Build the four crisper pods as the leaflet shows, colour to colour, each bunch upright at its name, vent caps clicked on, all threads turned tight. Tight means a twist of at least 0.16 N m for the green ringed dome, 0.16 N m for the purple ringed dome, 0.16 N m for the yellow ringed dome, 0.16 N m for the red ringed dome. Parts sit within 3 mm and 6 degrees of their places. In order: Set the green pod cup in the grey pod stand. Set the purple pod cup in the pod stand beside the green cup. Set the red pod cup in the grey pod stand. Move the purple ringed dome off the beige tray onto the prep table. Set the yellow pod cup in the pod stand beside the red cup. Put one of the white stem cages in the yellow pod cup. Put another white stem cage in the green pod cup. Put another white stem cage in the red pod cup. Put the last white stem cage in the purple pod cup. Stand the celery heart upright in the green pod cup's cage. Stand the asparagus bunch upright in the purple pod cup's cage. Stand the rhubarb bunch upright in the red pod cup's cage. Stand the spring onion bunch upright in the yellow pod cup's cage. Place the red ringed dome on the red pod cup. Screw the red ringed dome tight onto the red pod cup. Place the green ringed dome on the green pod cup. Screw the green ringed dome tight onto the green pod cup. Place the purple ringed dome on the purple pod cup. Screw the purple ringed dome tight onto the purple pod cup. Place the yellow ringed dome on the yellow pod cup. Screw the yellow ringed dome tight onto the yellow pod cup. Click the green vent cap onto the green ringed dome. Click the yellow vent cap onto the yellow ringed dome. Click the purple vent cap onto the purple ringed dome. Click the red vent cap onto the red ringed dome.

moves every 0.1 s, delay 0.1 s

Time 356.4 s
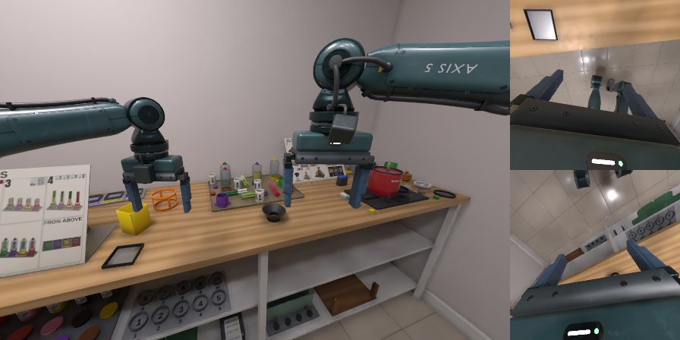C518 R530540319499600500400499503110e592499279 L443556339499600499600501497110e395513284 E502519

hold
R500498500 L500498500
R500494500e500494500 L500494500e500494500
R500488500e500487500 L500488500e500487500
R500482500e500481500 L500482500e500481500
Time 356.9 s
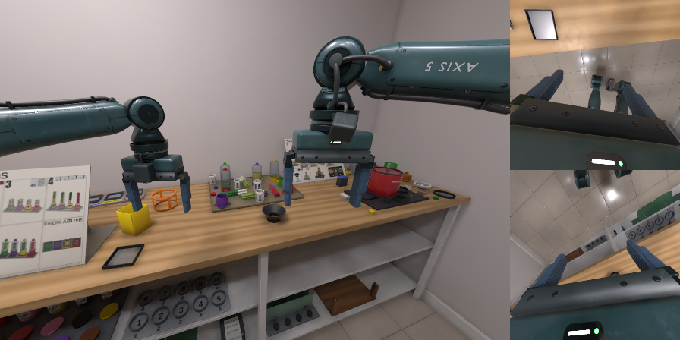C518 R530539319499600500400499503110e591499279 L443556339499600499600501497110e396512284 E502519

R500477500e500479500 L500477500e500479500
R500473500e499477500 L500473500e501477500
R500476500e499478500 L500475500e501477500
R500479500e500479500 L500478500e500479500
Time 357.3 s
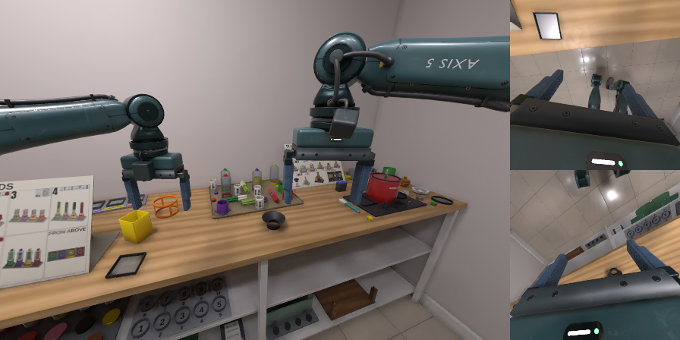C518 R530538319499600500400499503110e591498279 L443555339499600499600501497110e396512284 E502519

R500480500e500479500 L500480500e500480500
R500479500e500479500 L500480500e500479500
R500479500e500479500 L500480500e500479500
R500479500e500479500 L500479500e500479500
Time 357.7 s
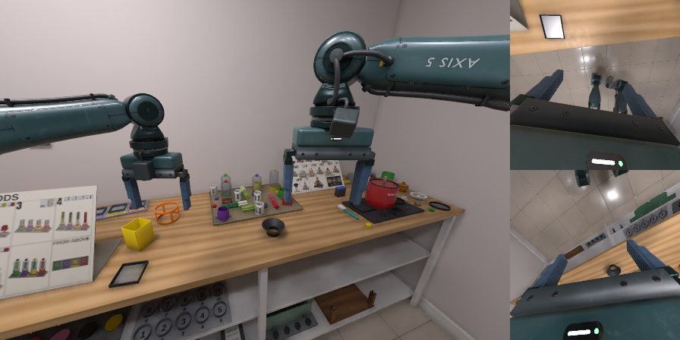C518 R530538319499600500400499503110e591498279 L443555339499600499600501497110e396512284 E502519

R500480500e500479500 L500479500e500479500
R500480500e500479500 L500479500e500479500
R500479500e500479500 L500479500e500479500
R500479500e500479500 L500479500e500479500
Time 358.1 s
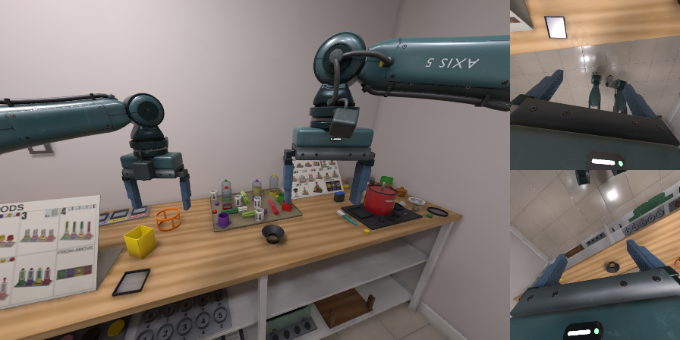C518 R530538319499600500400499503110e591498278 L443555339499600499600501497110e396512284 E502519

R500479500e500480500 L500480500e500480500
R500481500e500481500 L500481500e500480500
R500482500e501481500 L500482500e500481500
R500486500e501481501 L500485500e499482500
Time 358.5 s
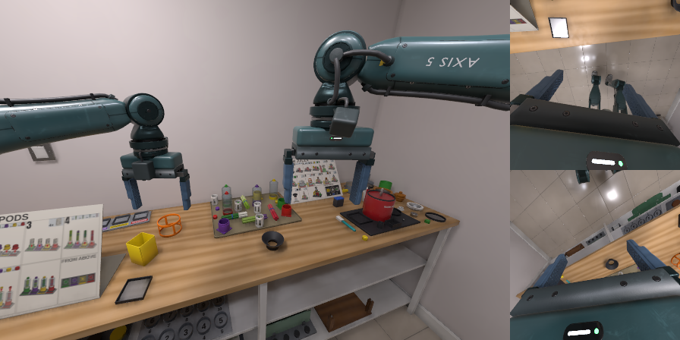C518 R529538319499600500400499503110e591498279 L443555339499600499600501497110e396512284 E502519

R500491500e502486501 L500491500e498487500
hold
hold
hold
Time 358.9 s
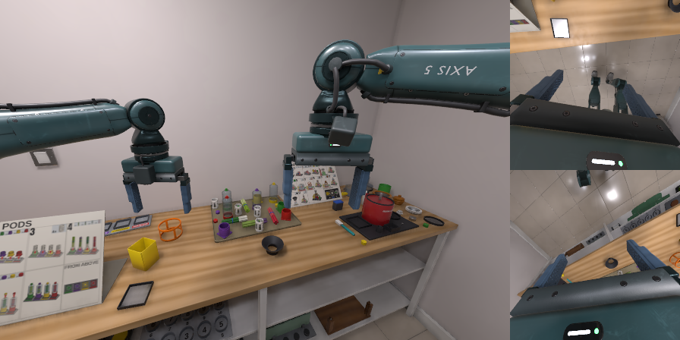C518 R530540319499600500400499503110e592499279 L443557339499600499600501497110e395513284 E502519

hold
hold
B501500501
B503499507
B508497516
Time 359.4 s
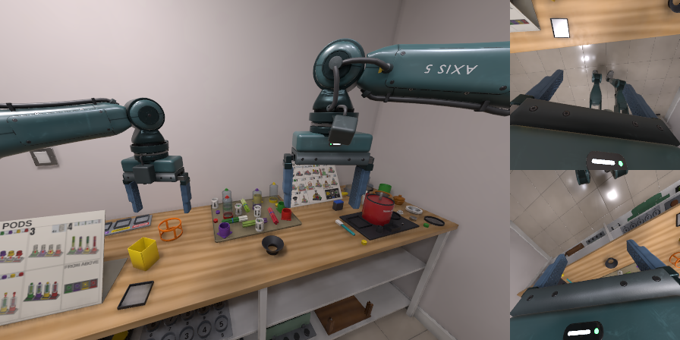C518 R529540319499600500400499503110e592499279 L443557339499600500600501497110e395513284 E502519

B513494527
B518492537
B523491546
B527490555
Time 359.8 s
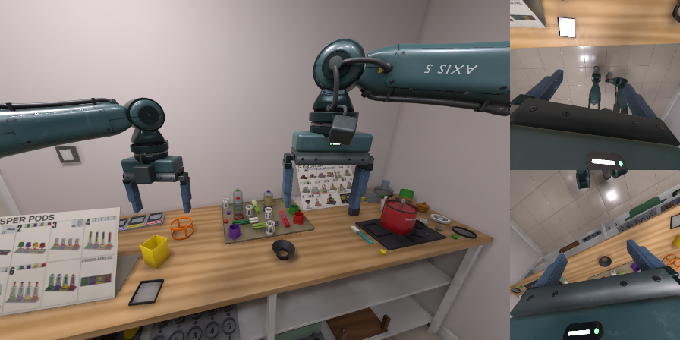C518 R529540319499600500400499503110e591499279 L443557339499600500600501497110e395513284 E502519

B531488562
B534487568
B536487573
B538487577
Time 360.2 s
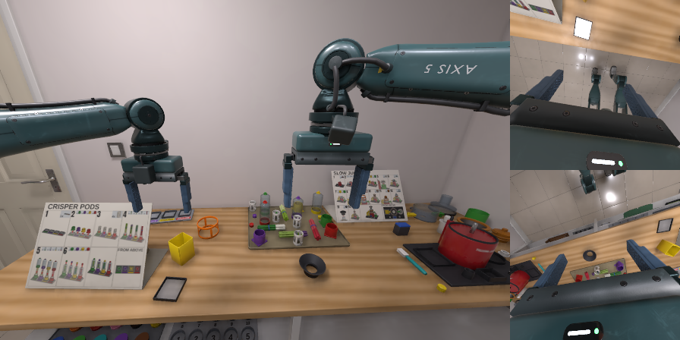C518 R529540319499600500400499503110e591499279 L443557339499600500600501497110e395513284 E502519

B540486579
B540486580
B539486579
B539486578
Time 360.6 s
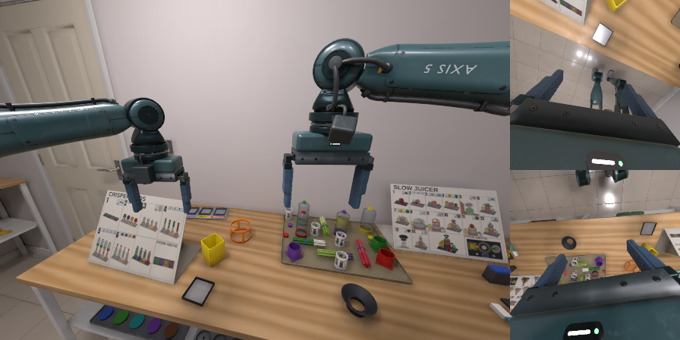C518 R529540319499600500400499503110e591499279 L443557339499600500600501497110e395513284 E502519

B537486575
B535487570
B532489564
B528490557
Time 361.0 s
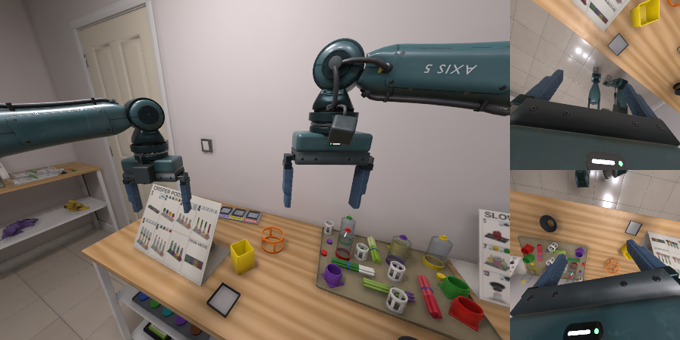C518 R529540319499600500400499503110e592499275 L443557339499600499600501497110e396513284 E502519

B524491550
B520492541
B515494531
B510496521
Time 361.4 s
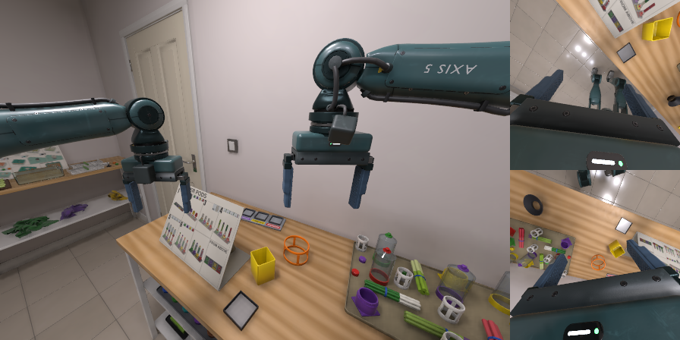C518 R529540319500600500400500503110e592499277 L443557339499600499600501497110e396513284 E502519

B505498511
hold
hold
hold
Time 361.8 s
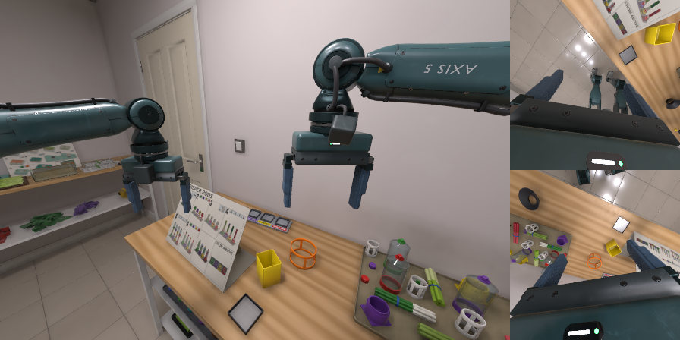C518 R529540319499600500400499503110e592499279 L443557339499600500600501497110e395513284 E502519

hold
R501499500
R507496500500501500500
R516494499501503499500
R533501498501507499500
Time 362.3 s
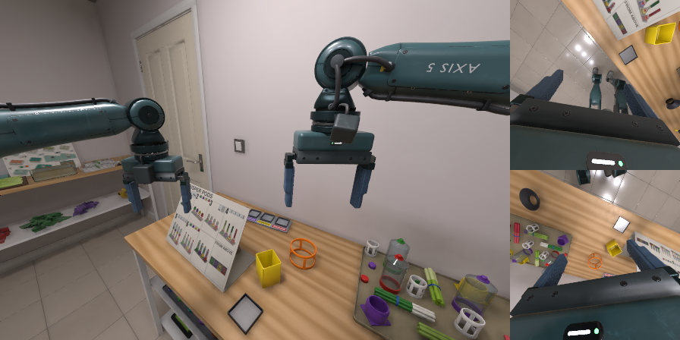C518 R532539319500600500400500504110e594499277 L443557339499600499600501497110e396513284 E502519

R548511496501510500464e536512480
R556520496502512500500e542518475
R556524496502512499500e541522474
R555526496502511499500e538526475
